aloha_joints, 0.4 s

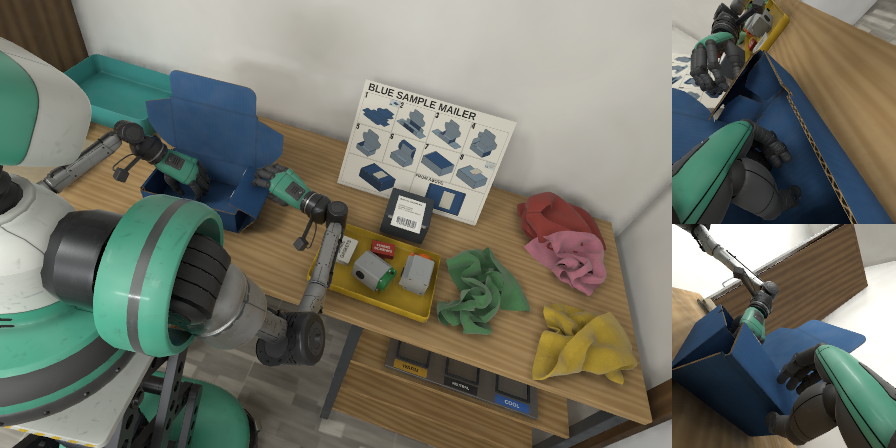R joints 16 29 -2 82 115 -68 -106, 525 -187 82, 49 63 -60, 3 68 73, 36, tips 15 21 124, 21 72 125, 4 72 125, -12 73 122, -27 75 109. L joints 35 14 -32 87 54 -76 -64, 511 13 20, 22 -2 -98, 2 100 -1, 30, tips 15 -24 124, 21 -69 126, 4 -70 125, -13 -70 122, -27 -72 109. Torso joints 255. Base. Camera -229 -397 854, 67 1 -75, 17 -98 14
[0.614, 0.239, -0.554, 1.517, 0.935, -1.326, -1.122, 0.32, 0.015, -0.024, 0.124, 0.021, -0.069, 0.126, 0.004, -0.070, 0.125, -0.013, -0.070, 0.122, -0.027, -0.072, 0.109, 0.281, 0.498, -0.035, 1.424, 2.013, -1.191, -1.848, 0.37, 0.015, 0.021, 0.124, 0.021, 0.072, 0.125, 0.004, 0.072, 0.125, -0.012, 0.073, 0.122, -0.027, 0.075, 0.109, 0.255, 0.000, 0.000, 0.000]

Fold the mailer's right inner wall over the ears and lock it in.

[0.615, 0.232, -0.568, 1.491, 0.916, -1.314, -1.127, 0.41, 0.015, -0.024, 0.124, 0.022, -0.087, 0.127, 0.004, -0.070, 0.126, -0.013, -0.070, 0.122, -0.027, -0.072, 0.109, 0.229, 0.455, -0.069, 1.584, 1.874, -0.988, -1.840, 0.36, 0.015, 0.022, 0.125, 0.021, 0.072, 0.125, 0.004, 0.072, 0.125, -0.012, 0.073, 0.122, -0.027, 0.074, 0.109, 0.254, 0.000, 0.000, 0.000]
